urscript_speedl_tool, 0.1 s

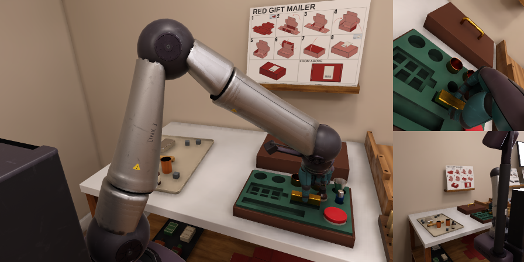R 269 446 575, -1 100 1, 44 0 90, 8, tips 15 29 124, 16 60 125, 7 45 63, -10 43 56, -22 42 51. Base. Camera 521, -3 39 92, 100 7 0

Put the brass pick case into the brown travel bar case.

speedl(in_tool([-0.002, 0.004, 0.009, 0.00, 0.00, 0.04]), a=5)
rq_move(255)
set_thumb([0.000, 0.000, 0.000])
set_index([0.000, 0.000, 0.000])
set_middle([0.000, 0.000, 0.000])
set_ring([0.000, 0.000, 0.000])
set_little([0.000, 0.000, 0.000])
set_base([0.000, 0.000, 0.00])
